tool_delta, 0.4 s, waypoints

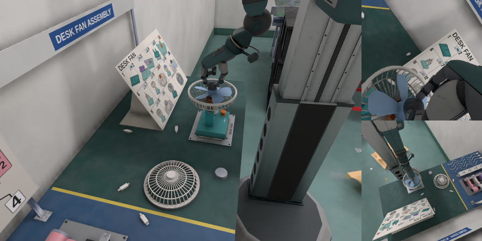R 96 404 698, 1 99 13, -99 0 12, 11, tips 17 28 124, 16 64 125, 7 45 62. Base. Camera 608, -2 63 78, 100 4 0

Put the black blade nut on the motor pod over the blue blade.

R500500500500500500509t499493500i500507500m500500502 B500500500
